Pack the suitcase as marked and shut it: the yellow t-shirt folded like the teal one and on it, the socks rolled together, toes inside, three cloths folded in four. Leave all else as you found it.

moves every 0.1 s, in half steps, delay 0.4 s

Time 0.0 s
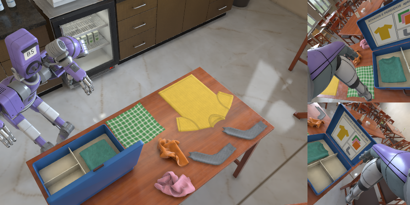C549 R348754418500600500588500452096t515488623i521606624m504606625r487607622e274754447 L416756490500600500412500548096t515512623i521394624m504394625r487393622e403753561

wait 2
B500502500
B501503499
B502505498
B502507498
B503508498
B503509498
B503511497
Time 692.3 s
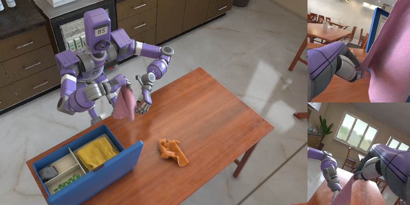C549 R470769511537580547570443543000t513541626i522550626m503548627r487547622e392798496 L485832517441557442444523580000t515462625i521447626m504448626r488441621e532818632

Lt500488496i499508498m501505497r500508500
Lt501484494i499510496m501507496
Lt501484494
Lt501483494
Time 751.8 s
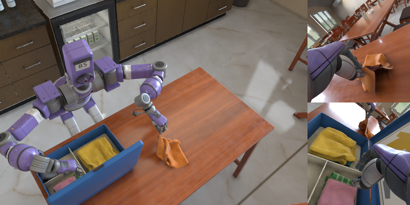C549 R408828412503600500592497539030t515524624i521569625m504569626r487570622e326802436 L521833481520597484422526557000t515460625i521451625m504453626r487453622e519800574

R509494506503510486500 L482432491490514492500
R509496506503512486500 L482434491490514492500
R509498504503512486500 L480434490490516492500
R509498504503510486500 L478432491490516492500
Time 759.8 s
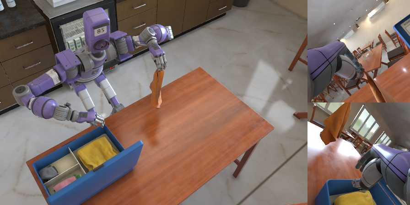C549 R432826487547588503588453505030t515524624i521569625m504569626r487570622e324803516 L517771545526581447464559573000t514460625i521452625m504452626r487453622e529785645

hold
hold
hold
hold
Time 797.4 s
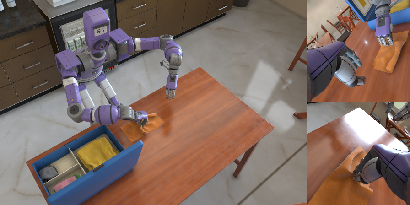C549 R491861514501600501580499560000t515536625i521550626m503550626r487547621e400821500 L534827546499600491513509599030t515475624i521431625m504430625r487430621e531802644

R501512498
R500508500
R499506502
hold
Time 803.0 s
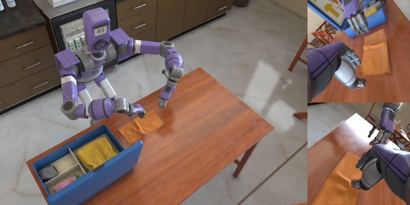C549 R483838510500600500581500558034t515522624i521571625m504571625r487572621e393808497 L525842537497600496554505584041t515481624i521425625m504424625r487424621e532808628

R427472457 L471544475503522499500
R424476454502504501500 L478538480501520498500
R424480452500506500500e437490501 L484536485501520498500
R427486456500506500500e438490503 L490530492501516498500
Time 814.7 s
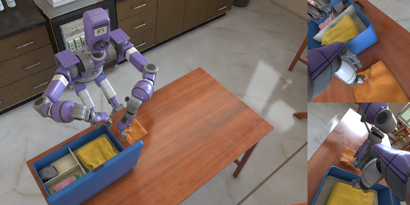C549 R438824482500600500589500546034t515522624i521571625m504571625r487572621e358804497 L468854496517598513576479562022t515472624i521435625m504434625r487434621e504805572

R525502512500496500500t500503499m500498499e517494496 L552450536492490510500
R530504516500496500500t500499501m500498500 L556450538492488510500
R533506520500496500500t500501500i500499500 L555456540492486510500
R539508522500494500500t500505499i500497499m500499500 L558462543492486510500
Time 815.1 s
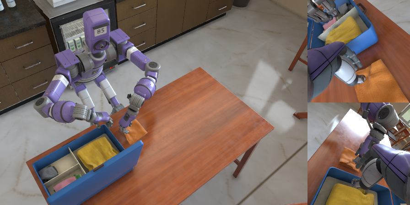C549 R441824483500600500588500547028t515527624i521569625m504570625r487568621e360804497 L474848500512599510574484566022t515472624i521435625m504434625r487434621e511803578

R544510524t500501500i500499500m500499500 L559468546493484508500
R550516527499496502500t500499500i500501500 L559474546494480504500
R556522533499494502500 L563476547497478503500e531490568
R562530538497494501500 L565478548496476505500e527490571
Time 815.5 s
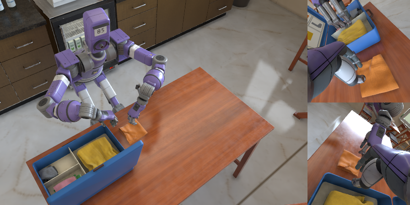C549 R447825486500600500587500550026t515527624i521567625m504568625r487568621e364804496 L484839508505600505568493573022t515472624i521435625m504434625r487434621e519801588

R568536540497494501500 L564480550494476504500e524494574
R567540542499496502500 L566484550495478502500
R567544542499496502500e552512504 L568486551497478503500
R563544541498494499500 L564488550497476503500
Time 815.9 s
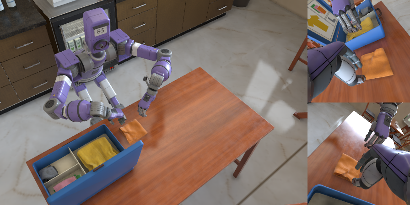C549 R458829493499600499585501553025t515527624i521567625m504567625r487568621e373805495 L498833518501600501556499583022t515472624i521435625m504434625r487434621e527801604

R559546537498494499500 L562490549495476502500
R551552534499496502500 L561494546495478502500
R546554531 L559494546497480501500
R544560531498496499500 L557496545497480501500
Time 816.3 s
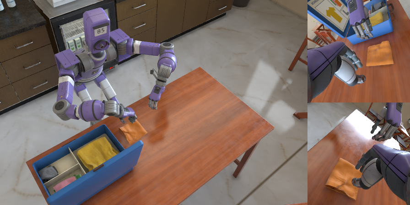C549 R473838502497600498582503556026t515527624i521568625m504567625r487568621e385808495 L512829529499600497541504591022t515472624i521435625m504434625r487434621e531800620

R540562529498496499500 L556496544497478501500
R532552522e528518511 L546498536497482501500e496494542
R522540515500498500500 L533500524500488500500
R511522509 L517498511500494500500
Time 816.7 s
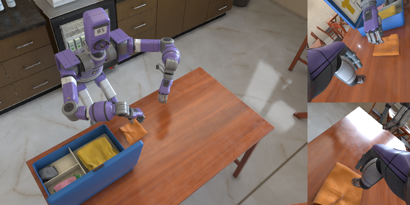C549 R485851510496600497580505559026t515527624i521568625m504567625r487568621e397814498 L527828540499600492523508597022t515472624i521435625m504434625r487434621e532801638

L505500504
hold
hold
R499508497t500497500i500503500m500503500r500503500
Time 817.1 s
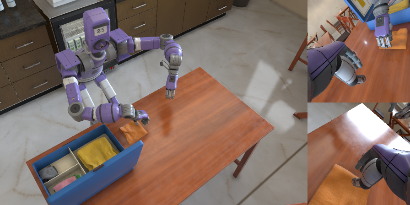C549 R490860514496600497579505561026t515527624i521568625m504567625r487568621e402818500 L534827546499600491513509599022t515472624i521435625m504434625r487434621e531801644

R497516497501500498500
R497520497m500503500
R498518499501500498500
R498516499
R498514499
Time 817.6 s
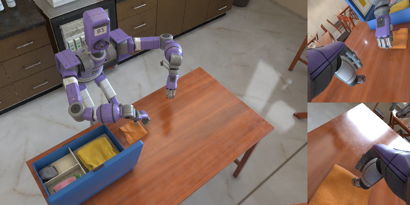C549 R490861514496600497579505561028t515526624i521569625m504568625r487569621e401819500 L534827546499600491513509599022t515472624i521435625m504434625r487434621e531801644

R500512500
R500510500
hold
hold
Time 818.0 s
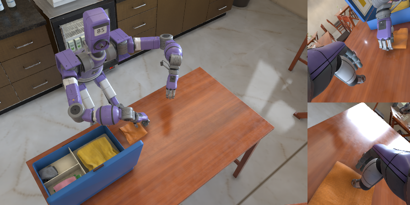C549 R490865514498600497579504561032t515524624i521570625m504570625r487571621e401821501 L534827546499600491513509599022t515472624i521435625m504434625r487434621e531801644

hold
R498500499m500499500
R496500499t500504500i500496500m500495500r500496500
R495500496
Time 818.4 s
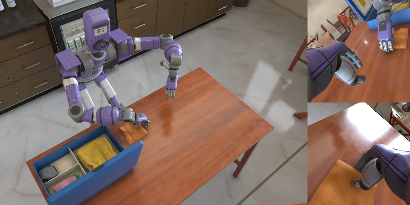C549 R490867514497600498579504561032t515524624i521570625m504570625r487571621e401822501 L534827546499600491513509599022t515472624i521435625m504434625r487434621e531801644

R495500496i500496500m500495500r500496500
R495500496t500503500i500496500m500495500r500496500
R495500496i500496500m500495500r500496500
R495500496t500503500i500496500m500495500r500496500
R495500496i500496500m500495500r500496500
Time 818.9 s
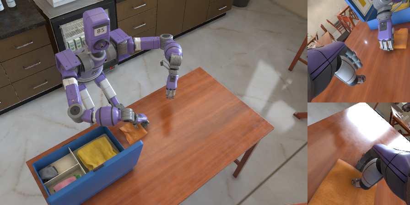C549 R489867513497600497579504561025t515527624i521567625m504566625r487567621e400822500 L534827546499600491513509599022t515472624i521435625m504434625r487434621e531801644

R495500496t500503500i500496500m500495500r500496500
R495502496t500503500i500495500m500495500r500496500
R495502496t500503500i500495500m500495500r500496500
R494500498t500504500i500495500m500494500r500496500
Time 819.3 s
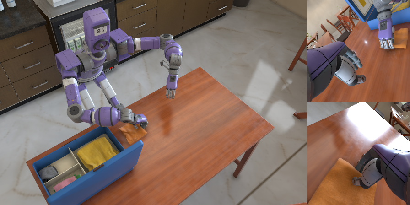C549 R488866512498600497579503561017t515530624i521563625m504561625r487563621e399822500 L534827546499600491513509599022t515472624i521435625m504434625r487434621e531801644

Rt500504500i500495500m500494500r500496500
Rt500504500i500495500m500494499r500496500
Rt500505500i500494500m500494499r500495500
Rt500506500i500494499r500495500
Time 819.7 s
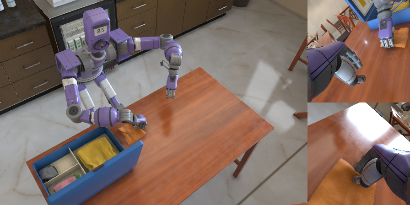C549 R487867511498600497579503561011t515532624i521558625m504556626r487559621e398822500 L534827546499600491513509599022t515472624i521435625m504434625r487434621e531801644

Rt500507499i500493498r500495500
Rt500506499i500496499r500495500
Rt500510497i499494498m501495498
Rt501515495i499491497m501494497
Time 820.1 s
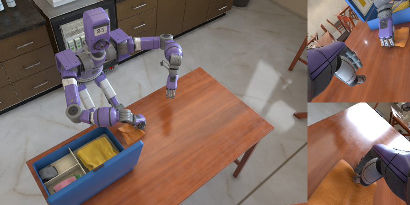C549 R487866511498600498579503561003t515534625i521553626m504551626r487553621e398822500 L534827546499600491513509599022t515472624i521435625m504434625r487434621e531801644

Rt501516495i499491497
Rm500494497
hold
hold
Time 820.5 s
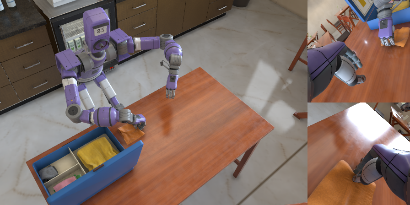C549 R487866511498600497579503561001t515534625i521551626m504550626r487548622e398822500 L534827546499600491513509599022t515472624i521435625m504434625r487434621e531801644

R498500499i499491497
R498494499t501516495
R499486497
R497480497
R495474496
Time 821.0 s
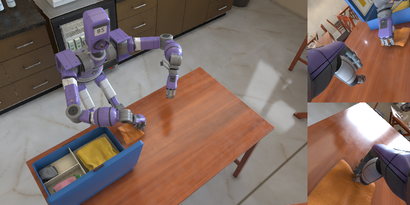C549 R487866511497600497579504561000t515535625i522550626m504549626r487547622e398822500 L534827546499600491513509599022t515472624i521435625m504434625r487434621e531801644

R495468496
R493462495e494476493
R491460494
R490456492
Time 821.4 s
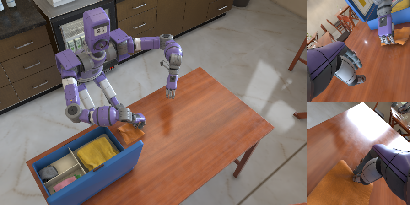C549 R486863511497600498579504561000t515534625i522549625m504549626r487547622e397821499 L534827546499600491513509599022t515472624i521435625m504434625r487434621e531801644

R490460492
R493474495
hold
hold
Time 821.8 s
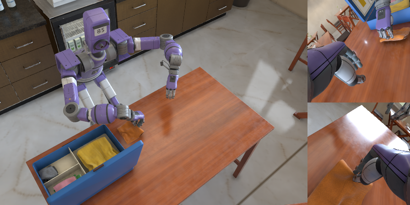C549 R484853509498600497579504561000t515534625i522549625m504549626r487547622e396815498 L534827546499600491513509599022t515472624i521435625m504434625r487434621e531801644

hold
hold
hold
hold
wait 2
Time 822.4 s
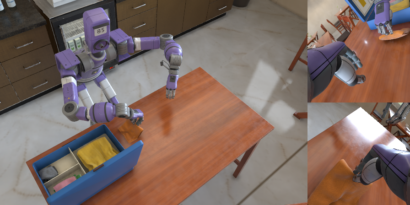C549 R483850509497600497579504561000t515534625i522549625m504549626r487547622e395814498 L534827546499600491513509599022t515472624i521435625m504434625r487434621e531801644

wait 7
R496490499
R493480495
R492472493
R490468492499500502500
R488466493
R488466493499500502500
R488466493499500502500
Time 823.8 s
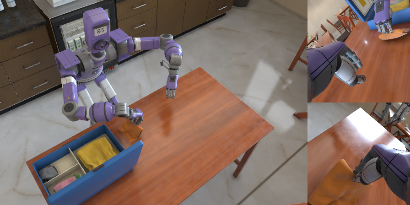C549 R483848508497600497579504561000t515534625i522549625m504549626r487547622e395813497 L534827546499600491513509599022t515472624i521435625m504434625r487434621e531801644

R490464494
R490466494499500502500e494476498
R490464494
R489464496
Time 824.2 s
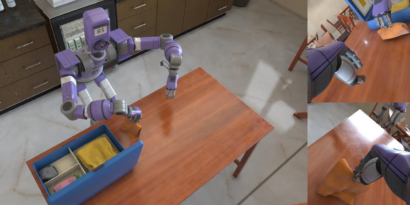C549 R480840506496600497579505561000t515534625i522549625m504549626r487547622e394808497 L534827546499600491513509599022t515472624i521435625m504434625r487434621e531801644

R491464496
R491466496499500502500
R491464496
R492472499
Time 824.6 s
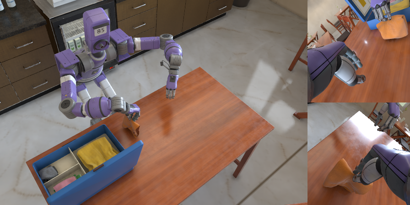C549 R478832505495600496579506561000t515535625i522549625m504549626r487547622e393804496 L534827546499600491513509599022t515472624i521435625m504434625r487434621e531801644

R494478498
hold
R500498500
hold
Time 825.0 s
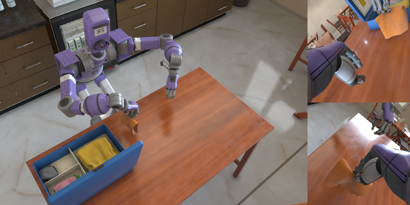C549 R475824504495600496579507561000t515535625i522549625m504549626r487547622e393800496 L534827546499600491513509599022t515472624i521435625m504434625r487434621e531801644

hold
hold
hold
hold
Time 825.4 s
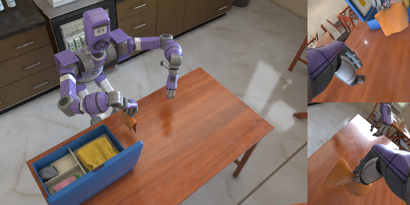C549 R475822504495600496579507561000t515535625i522549625m504549626r487547622e393800496 L534827546499600491513509599022t515472624i521435625m504434625r487434621e531801644

hold
hold
hold
hold
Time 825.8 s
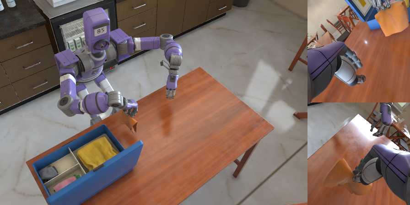C549 R475822504495600496579507561000t515535625i522549625m504549626r487547622e393800496 L534827546499600491513509599022t515472624i521435625m504434625r487434621e531801644

hold
hold
hold
hold
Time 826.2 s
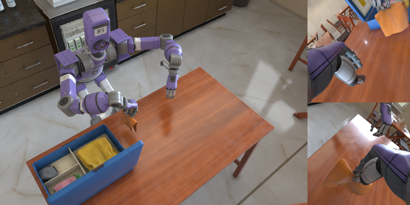C549 R475822504495600496579507561000t515535625i522549625m504549626r487547622e393800496 L534827546499600491513509599022t515472624i521435625m504434625r487434621e531801644

hold
hold
R498496499
R491480496
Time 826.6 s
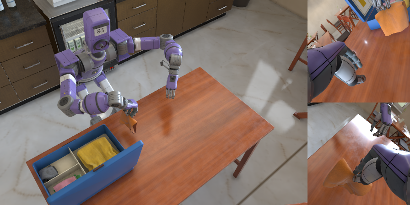C549 R475822504495600496579507561000t515535625i522549625m504549626r487547622e393800496 L534827546499600491513509599022t515472624i521435625m504434625r487434621e531801644

R481462493
R472450489
R464446483e477468499
R456458480
